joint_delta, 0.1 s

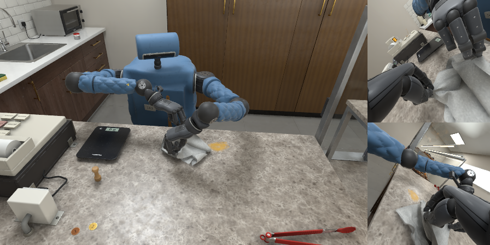R joints 125 14 -92 108 69 -40 50, 489 159 982, 16 33 -93, 41 83 37, 0, tips 17 44 122, 24 57 124, 6 53 123, -14 43 57. L joints 105 33 -64 70 113 -89 -49, 628 161 960, 1 -5 -100, 1 100 -5, 0, tips 16 -46 121, 24 -56 124, 6 -53 123, -14 -43 57. Torso joints 180. Camera 1308 266 1552, -82 -9 -56, -11 99 0

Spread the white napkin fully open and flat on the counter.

R526531517521532475500500t503521490i499487495m500489494r500499500 L506565525581499538599500t504481491i499512495m500509495r500500500
